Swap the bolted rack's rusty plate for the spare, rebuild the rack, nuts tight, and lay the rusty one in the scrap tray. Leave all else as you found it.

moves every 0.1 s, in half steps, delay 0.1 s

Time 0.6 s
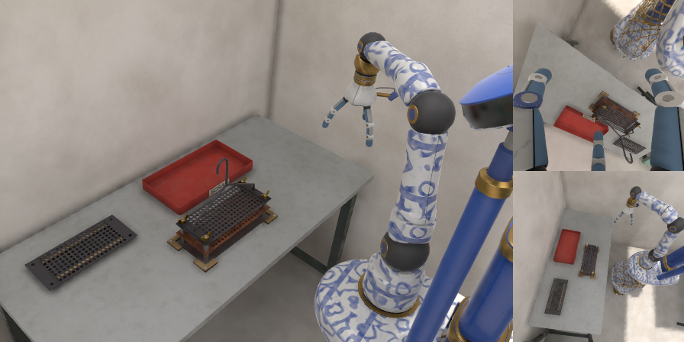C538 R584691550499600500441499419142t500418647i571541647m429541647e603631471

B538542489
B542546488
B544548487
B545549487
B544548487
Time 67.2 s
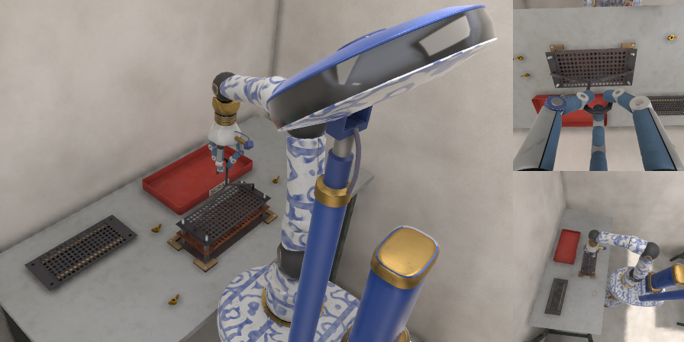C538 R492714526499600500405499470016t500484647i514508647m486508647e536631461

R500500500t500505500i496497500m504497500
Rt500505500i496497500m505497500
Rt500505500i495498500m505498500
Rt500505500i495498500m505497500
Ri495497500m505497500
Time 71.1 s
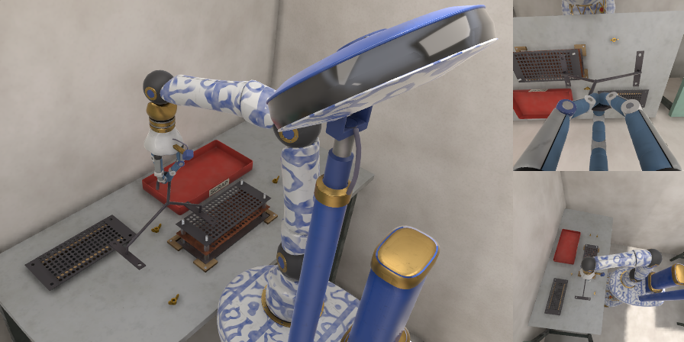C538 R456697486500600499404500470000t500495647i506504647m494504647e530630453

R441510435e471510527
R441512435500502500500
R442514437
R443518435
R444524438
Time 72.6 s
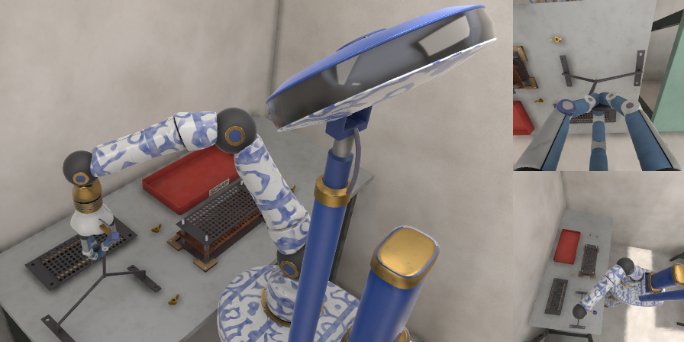C538 R422726448501600499404501471000t500495647i506504647m494504647e499643463

R491518489
R490512485
R488510485
R487508487
R489510489
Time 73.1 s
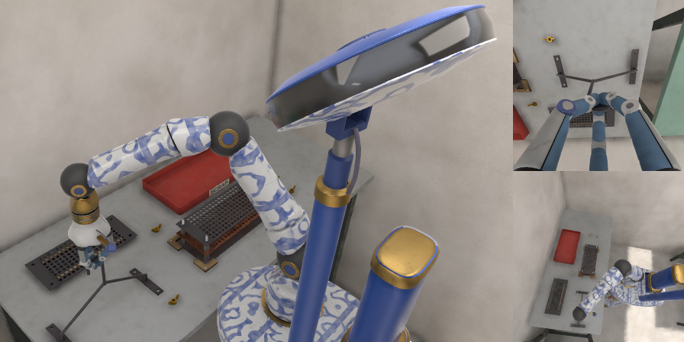C538 R420732446501600499404501471000t500495647i506504647m494504647e496646463

R493512491
R496516496i485491490m515490490
R500512498t500505495i492494493m508494493
Rt500492499i504502498m496502498
Rt500484499i513507499m487507499
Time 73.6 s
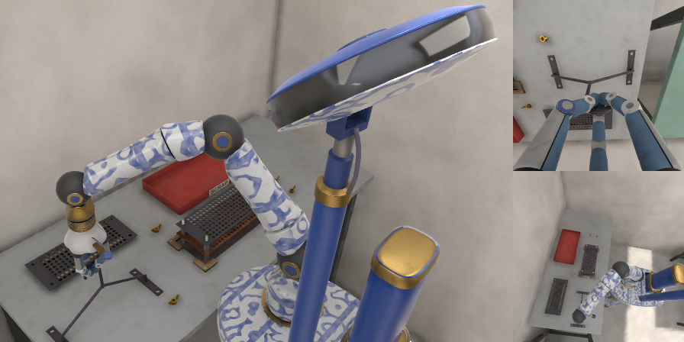C538 R418735444501600499404500471000t500494647i506504647m494504647e493647463

Rt500485501i513508501m487508501
R500500502t500490501i510506501
hold
Rm498501500
hold
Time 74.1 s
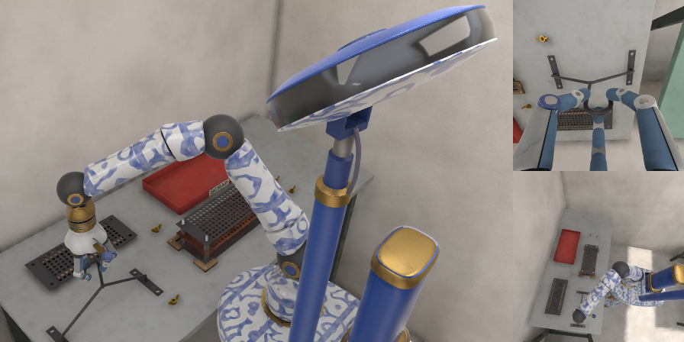C538 R418736444500600499404500471028t500477647i519511646m481511647e493647463

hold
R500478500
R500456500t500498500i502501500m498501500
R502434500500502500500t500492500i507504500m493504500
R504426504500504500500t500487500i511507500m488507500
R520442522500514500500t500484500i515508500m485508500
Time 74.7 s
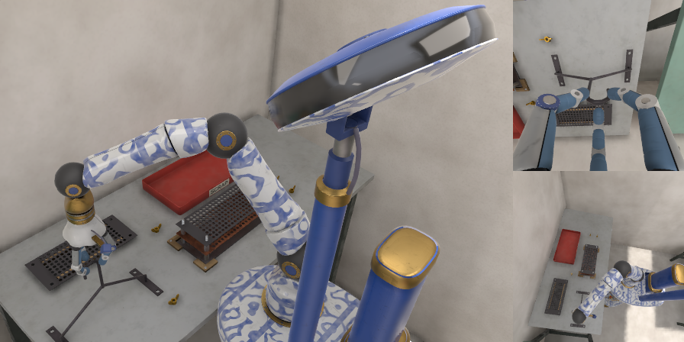C538 R418727444500600499404500472035t500474647i522513646m478513647e495645462

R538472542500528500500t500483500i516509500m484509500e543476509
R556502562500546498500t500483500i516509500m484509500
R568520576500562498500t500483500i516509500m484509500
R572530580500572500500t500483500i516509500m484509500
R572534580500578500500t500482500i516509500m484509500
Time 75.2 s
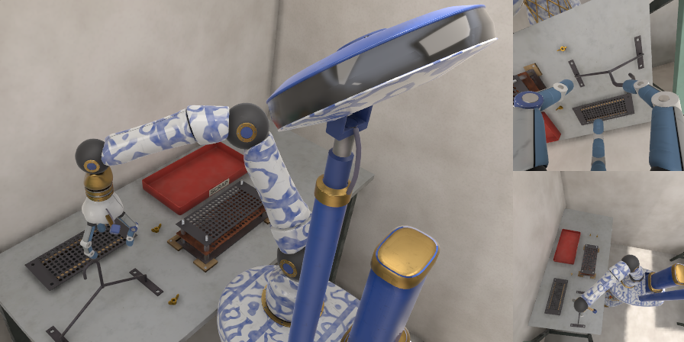C538 R429722456500600500400500504088t500447647i545526647m455526647e507639462

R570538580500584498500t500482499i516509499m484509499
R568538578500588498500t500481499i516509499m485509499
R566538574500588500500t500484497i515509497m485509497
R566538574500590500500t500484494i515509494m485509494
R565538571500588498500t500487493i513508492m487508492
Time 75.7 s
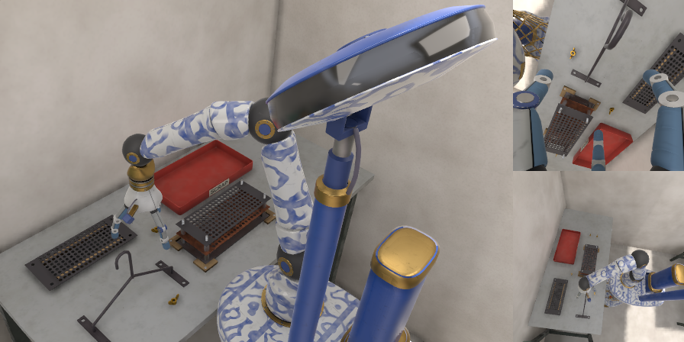C538 R447732477500600499431500573142t500418646i570540646m430540646e519634460

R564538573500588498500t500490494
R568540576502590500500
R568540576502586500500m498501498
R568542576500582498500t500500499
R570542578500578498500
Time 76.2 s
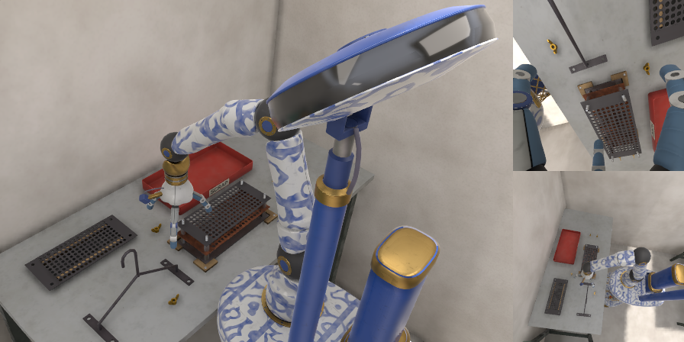C538 R465743496499600499506501600142t500403638i583548638m417548638e522633462

R568540576502568498500
R565540571502558498500
R552532558502542500500
R538522542502528500500
R522512522
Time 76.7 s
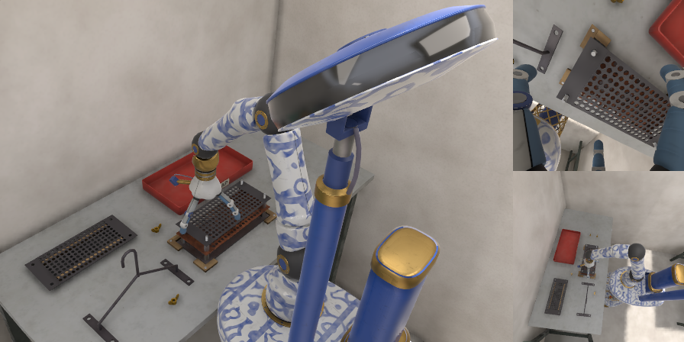C538 R481753515499600499560501580142t500404638i583548638m417548638e522636471

hold
hold
R500498500500500500500
hold
hold
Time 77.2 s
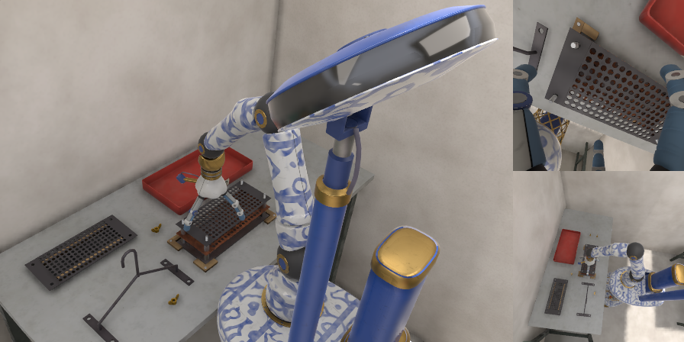C538 R484755518500600500565501576142t500404638i583548638m417548638e522637472

hold
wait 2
R498522500e496508516
R498544502e489516529
R500550502e485518531
R500540500
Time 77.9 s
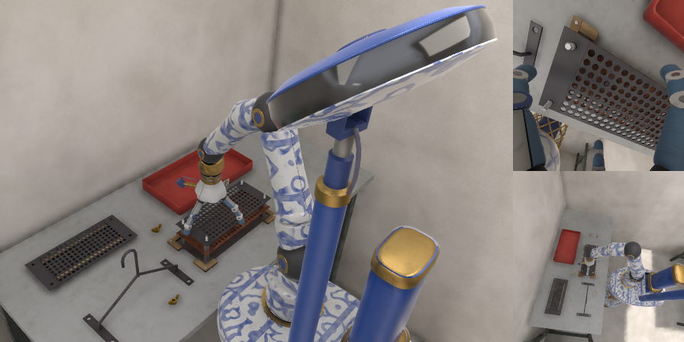C538 R484761519500600499565501576142t500404638i583548638m417548638e521639476

R500522498
hold
hold
Rt500502502i496498503m503498503
Rt500505503i495497504m505497504
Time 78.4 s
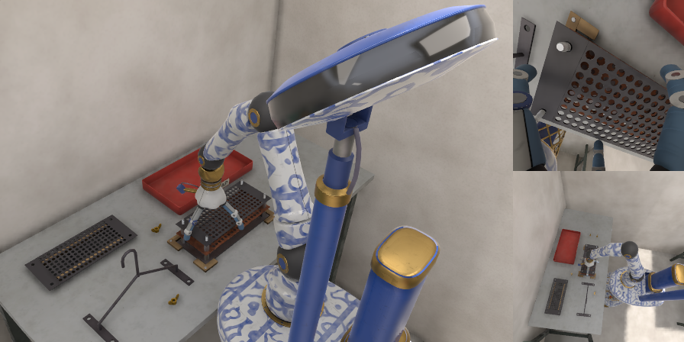C538 R484765519500600499565501576142t500404638i583548638m417548638e519641479

Rt500505504i495497504m505497504
Rt500505503i495497504m506497504
Rt500503502i495497503m505497503
Rt500504502i495497503m505497503
Rt500498499i495497503m504497503
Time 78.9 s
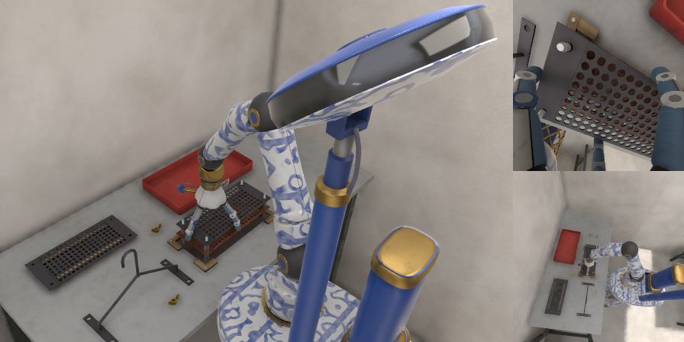C538 R484765518500600499565501576142t500410642i575544644m425544644e519641479

Rt500498499
Rt500503502i496498502m504498502
Rt500509504i489494504m510495504
Rt500512504i484491505m516492505
Rt500511504m515492505
Ri485494505m515493505
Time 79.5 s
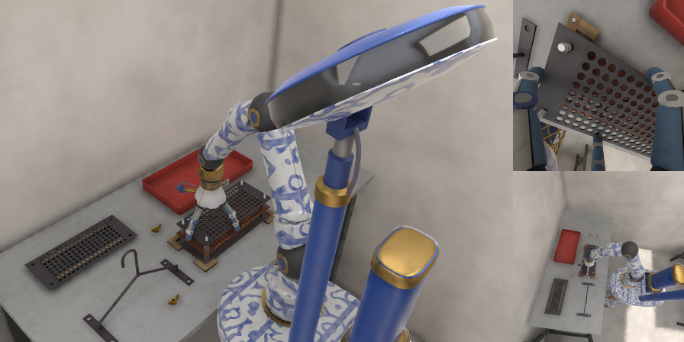C538 R484764518500600499565501576142t500413643i572539646m427540645e519641478

Rt500508503i485496505m515495505
Ri485497505
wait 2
R498502498t500515505i475491506m525491506
R495502493t500520506i467487506m532487506
R494502495i466486506m534486506
Ri466487506m534488506
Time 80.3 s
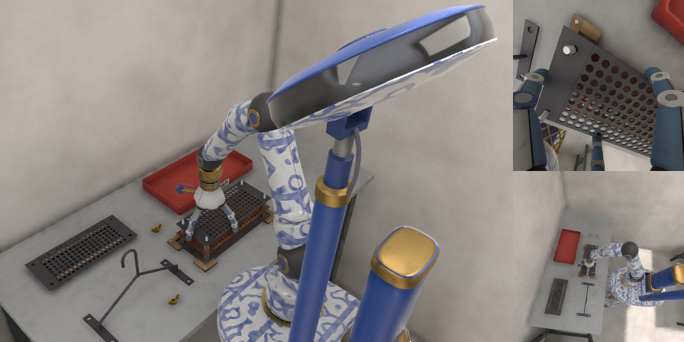C538 R483764517500600499565501576142t500419645i571538646m428537646e518640478

Ri465489506m535489506
Rm535490506
R500502500t500518504i458486505m542486505
R496502496t500523505i450482504m550482504
R495502491t500524504i448481503m552481503
R495500493t500521504i446481503m554481503
Ri448484503m553483503
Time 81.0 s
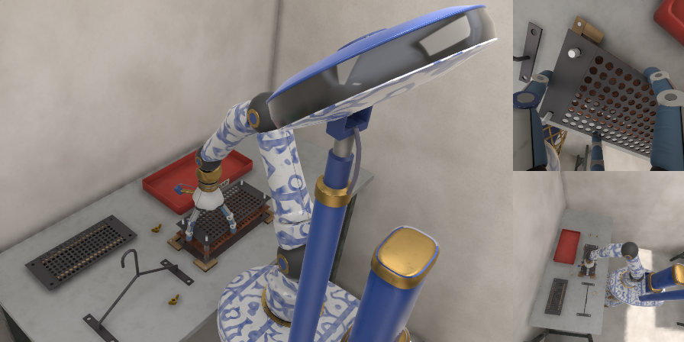C538 R482765516499600499565501576140t500425647i571537646m429537646e518640478

Rt500516503i448485503m552484503
R500498500502500498500m552485503
Rt500515503i447485503
R500496500t500514503m553485503
Ri447486503
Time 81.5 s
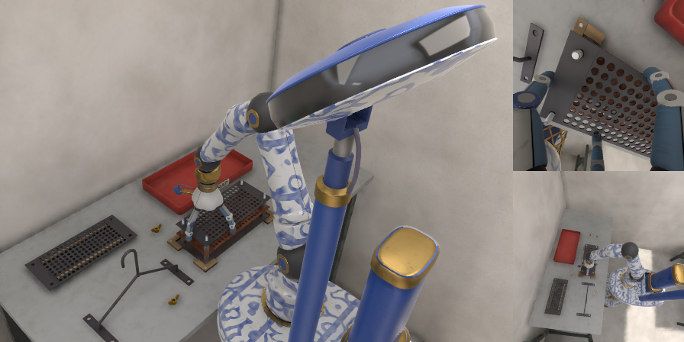C538 R482764516500600500565501576140t500426647i571537646m429537646e518640477

Rt500513502i446486502m554486502
Rt500512502i446487502
Ri445487502m555487502
Rt500511502
Rt500510502i445487502m556487502
Rt500509502i444488502
R502500500500500500500m556488502
R502502502498500502500t500508502m557488502
Rt500507502i443489502
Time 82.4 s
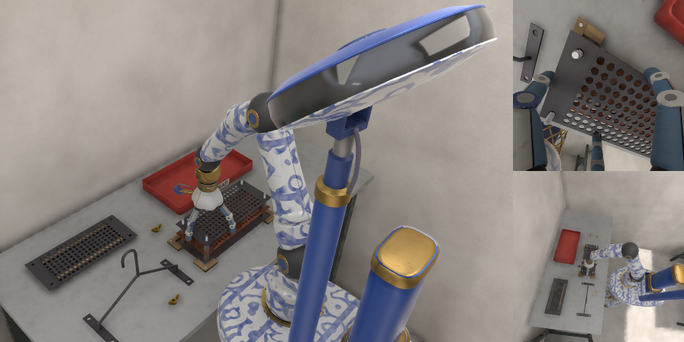C538 R482764516499600499565501576140t500425647i571538646m429537646e518640477

Rm558489502
Rt500506501
R500498498i442489501
R500496500t500505501i442490501m559489501
R500494500
hold
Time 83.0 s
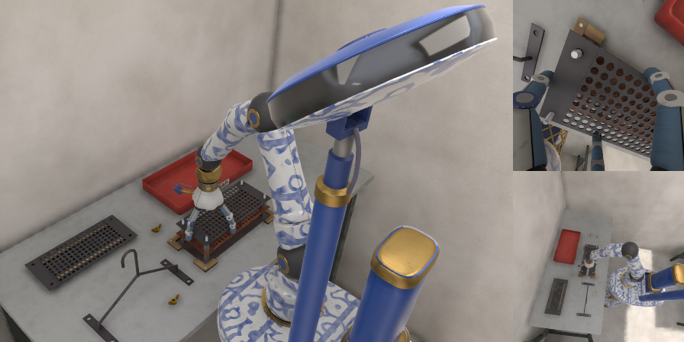C538 R482764516499600499565502576141t500424647i571538646m429537646e518640478

Rt500505501
hold
Ri441490501
Rt500504501
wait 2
R500502500
R500504500502500498500
hold
Ri441489501
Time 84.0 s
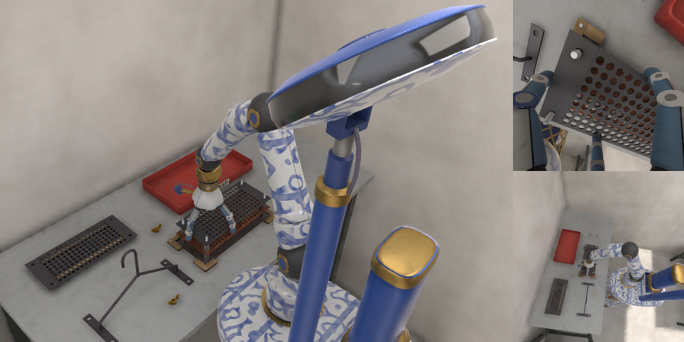C538 R482764516499600499565501576141t500424647i571538646m429537646e518640478

hold
R500496500m560489501
hold
R500496500
hold
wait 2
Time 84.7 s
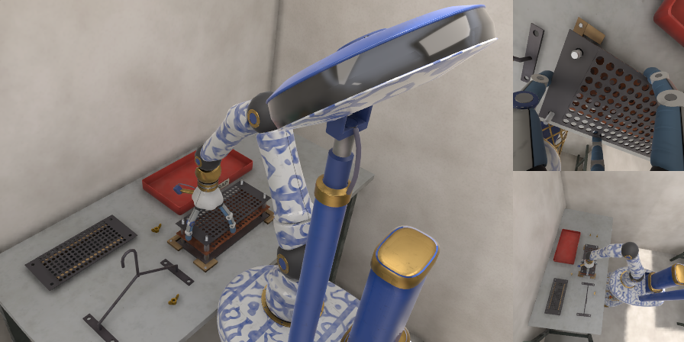C538 R482764516499600499565501576141t500424647i571537646m429537646e518640477

R500498500
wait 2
R500496500
R500490500
R500476498
R500462500
R506452505
R511454511
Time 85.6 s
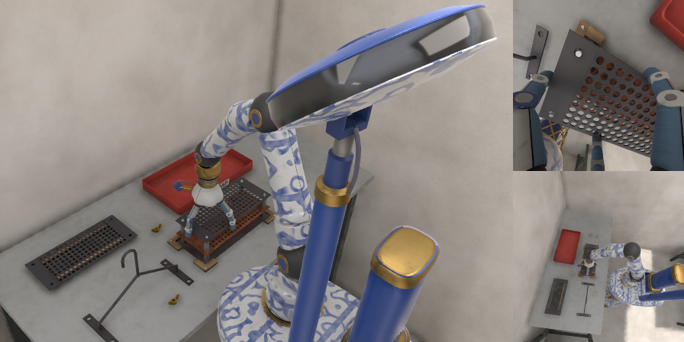C538 R482759516499600499565501576141t500424647i571537646m429537646e520638475

R525462529
R539474546500500500500
R554486560
R561494569498500500500
R564498573498500502500
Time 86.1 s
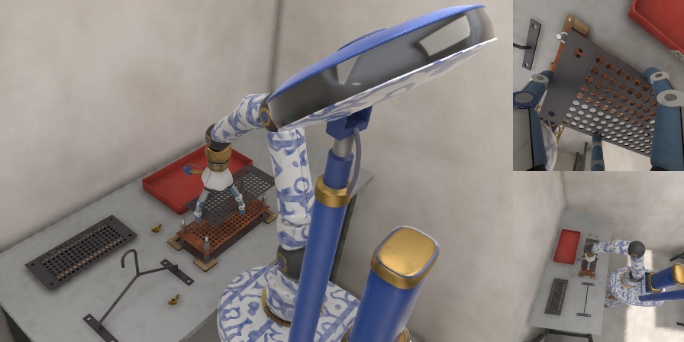C538 R490751525499600499565502576141t500424647i571537646m429537646e525637474

R564502573
R566504574500502500500
R565506571500502500500e525522545
R564506573500500502500
R564508573500500502500
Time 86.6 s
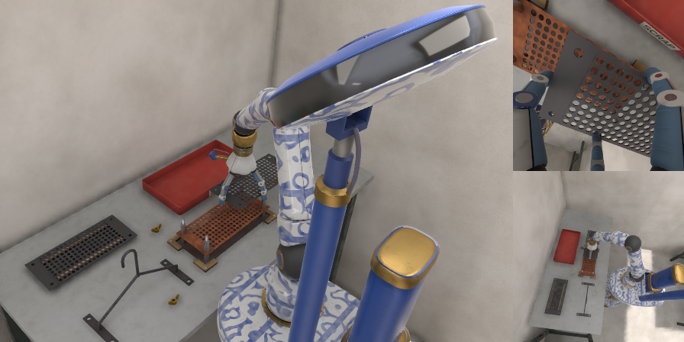C538 R506752544497600496566505575141t500424647i571537646m429537646e530641485

R563510571
R563512571500500500500
R565514571498500502500
R565518571
R565520571500502500500
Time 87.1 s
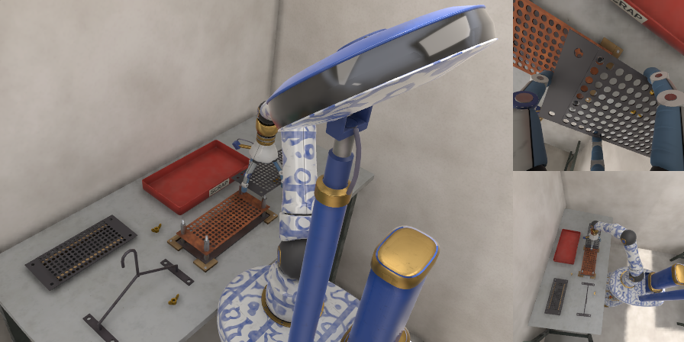C538 R523755564495600494565508575141t500424647i571537646m429537646e537651499

R561524569500502500500
R559532569500500502500
R555540564
R546552555
R536560542502500500500
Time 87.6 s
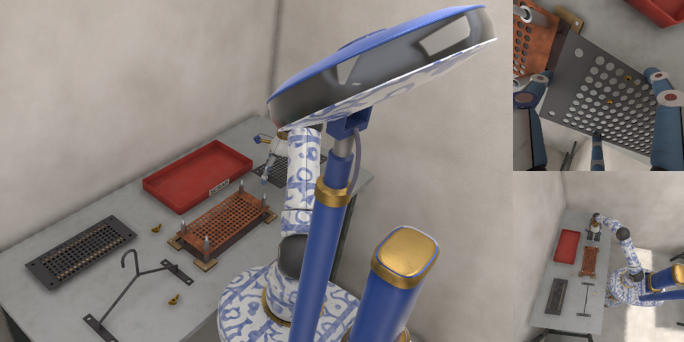C538 R539763582493599492565511575141t500424647i571537646m429537646e544668513

R521560524
R509554511
R502540502
R500530500
R500514500
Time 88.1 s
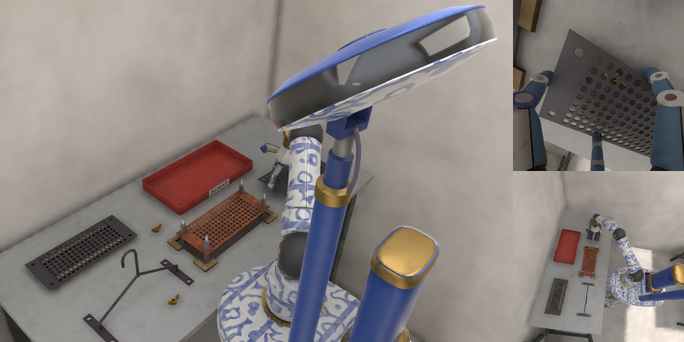C538 R545777588492599492565511575141t500424647i571537646m429537646e547681520

hold
hold
hold
R500500500500500500500t500503501i453487504m548487504
Rt500501500i486496504m514496504
Rt500499500i500501500m500501500
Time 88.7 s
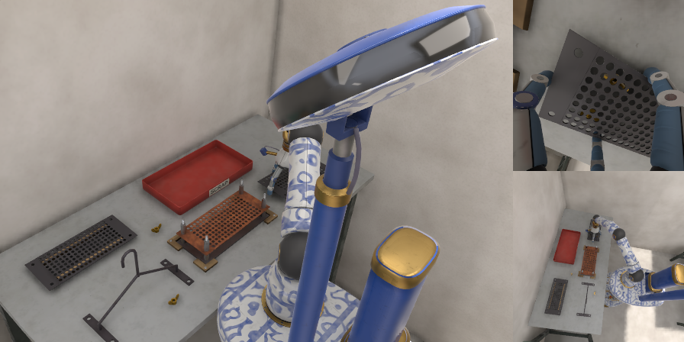C538 R545779588492599492565511575141t500424647i571537646m429537646e547682520

Rt500499500i501502500m499501500
Rt500499501m499501501
Rt500498500i500501500m500501500
Rt500494498i502503498m498503498
Rt500488494i508507494m494507494
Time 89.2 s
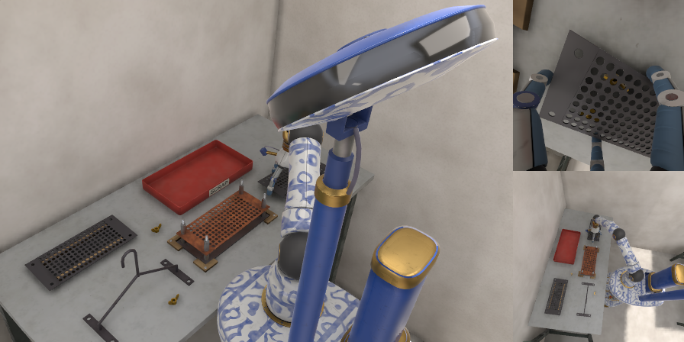C538 R545779588493599492565511575142t500421647i574539645m425539645e547682520

Rt500489495i508509493m493508494
Ri504505497m496505497
Rt500497499i500501500m499501500
Rm501500501
hold
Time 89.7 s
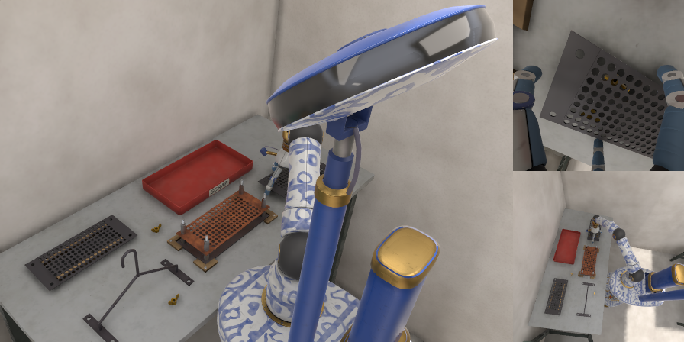C538 R545779588492599492565511575142t500408641i580546640m419546640e547682520

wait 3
R500484500
R500468500t500504502i497498502m504498502
R498458500t500509505i492495505m509495505
R496458498t500512505i489494505m511494505
R491460493t500510503i490494504m509495504
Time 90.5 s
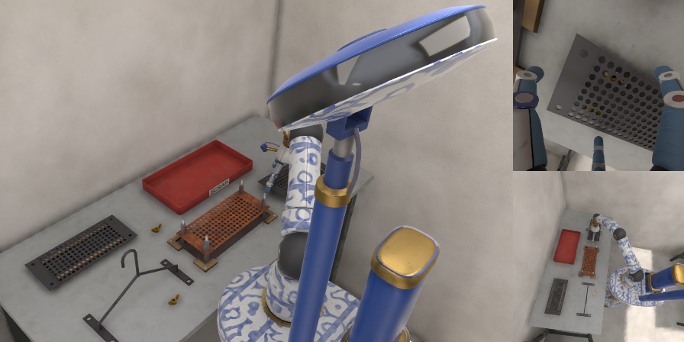C538 R544774588492599493565511575142t500412643i577544643m424544643e547679519

R483462490500500498500t500506501i492496502m507496502
R477466485t500503501i491495501m509494501
R474472483502500498500t500503500i489494500m511493500
R472474483t500505500i489494500m510494500e492468481
R470476481t500510500i490494500m510494500
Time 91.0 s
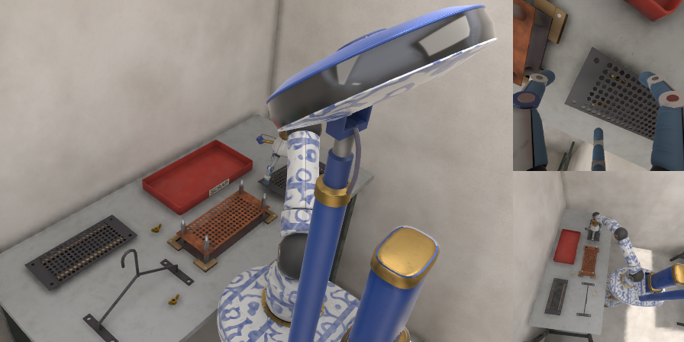C538 R540765585494600494565509575129t500423647i561535647m439535647e544671515

R470478481500500498500t500510500i489494500m511494500
R468480480502500498500t500509500i489494500m510494500
R468480480502500498500t500508500i490494500m510494500
R468482480t500508500i490494500m510494500
R466482480500500498500t500509500i490494500m510494500
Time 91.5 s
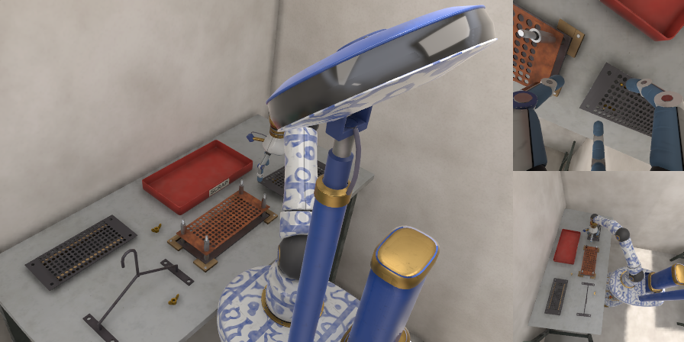C538 R532759580495600495566507575095t500438647i545526647m454526647e540663510

R466482480502500498500t500510500i490494500m511494500
R466484478502500498500t500510500i490494500m511494500
R466484478502500498500t500509500i490494500m511494500
R466484478t500511500i489494500m511494500
R466486478500500498500t500512500i490494500m510495500
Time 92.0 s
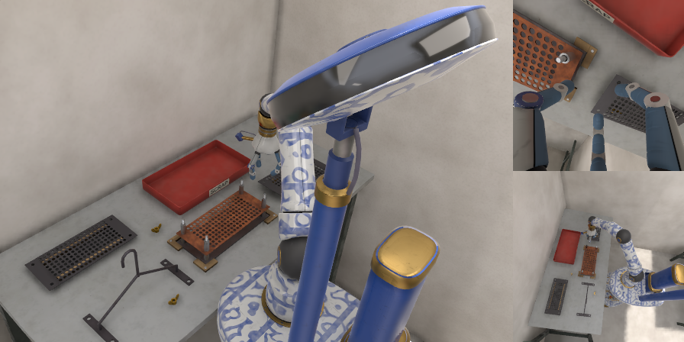C538 R523755575497600497566504575061t500453647i530517647m470517647e535657504

R466486480502500498500t500512500i495497500m505497500
R466488480t500513500i496498500m503498500
R466490478t500513500
R466494478500500498500t500502499i495497498m505497498
R464498478t500502500i499500500m501499500
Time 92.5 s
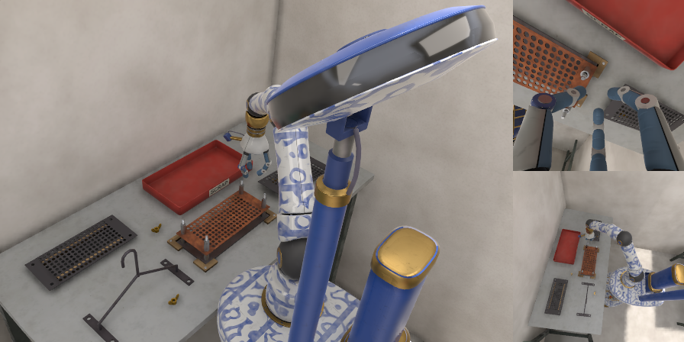C538 R514751569498600499566502575034t500473647i520512647m479512647e531652499

R466506478502500498500t500503500
R477520485i502501501
R487532493
R494540497
R498542498
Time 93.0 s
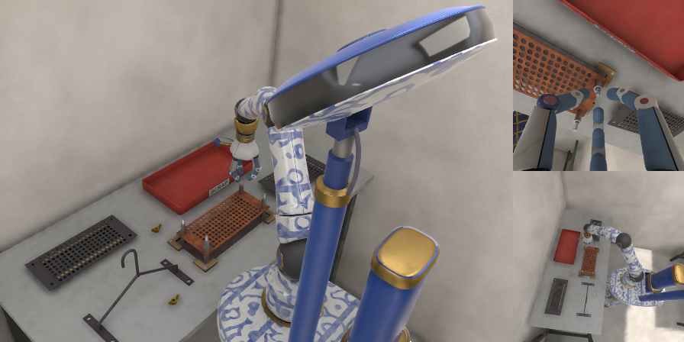C538 R507755565500600500566500575030t500477647i520512647m481511647e527652498

R500542498
R500542500t500503500i497498500m503499500
R500536500t500502499i497498499m503499499
R500528500t500506498i493496497m507496497
R500516498t500501500i499499500m501499500
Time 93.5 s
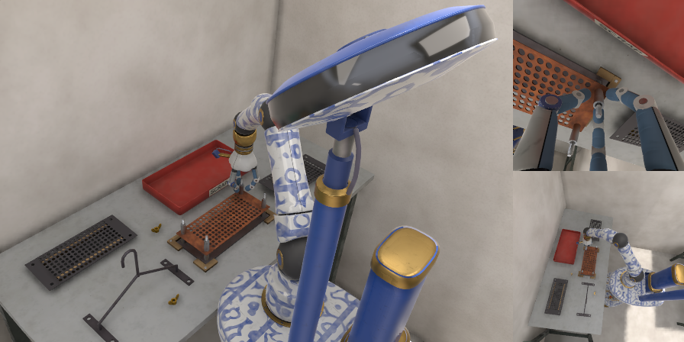C538 R507766565500600500566501575026t500479646i518510647m482510647e526656502

Rt500503500i497498499m503498499
R502500500t500500501i501501501m499501501
Rt500501500i498499500m502499500
Rt500504498i494497498m506497498
Rt500504501i498499501m502498501
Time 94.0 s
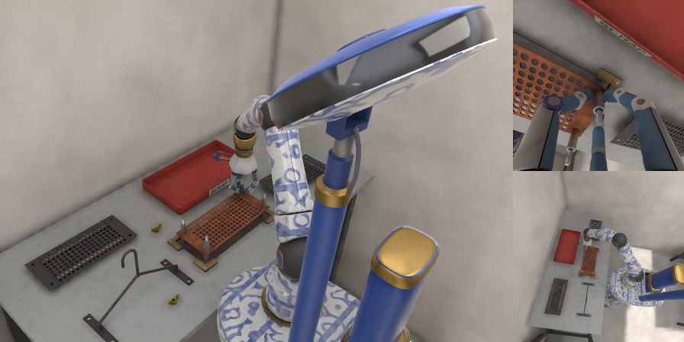C538 R507768565500600500566500575019t500482646i515509646m485509646e525657502

Rt500503501i498499501m501499501
Rt500498501i501500501m499501501
Rt500501498i496498497m504498497
Rt500505496i492495495m508496495
Rt500504498i494497497m506497497
hold
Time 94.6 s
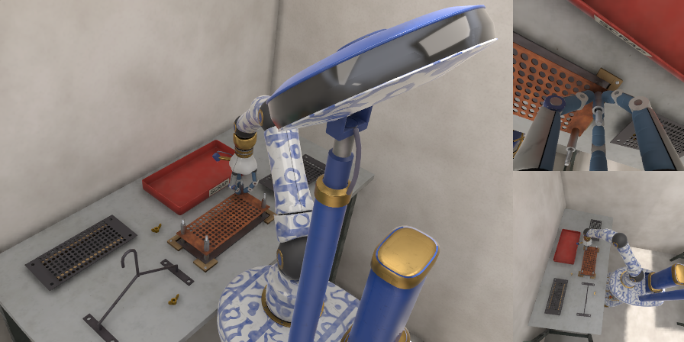C538 R507768565500600500566500575012t500485645i512507645m489507645e525657502

hold
R498482500i495497497
R498460500e509482487
R500430500e513472475
R502410500i495496497m506496497e511466469
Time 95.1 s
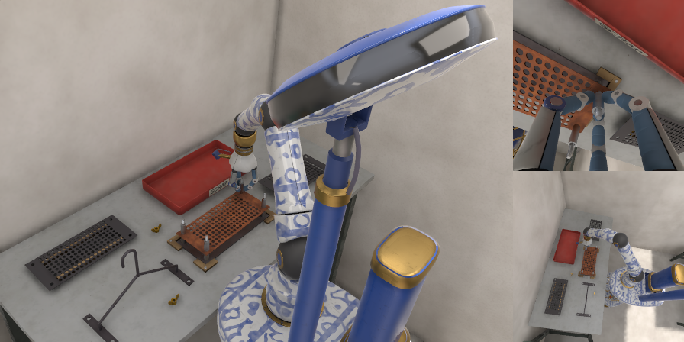C538 R507764565500600500566500575012t500485645i512507645m489507645e526655501

R506398503t500504498i494496497e512468467
R515398508t500505498i493496497m507496496e515472471
R537406514t500506497i492496496m508496496e522480478
R560420519
R583440517
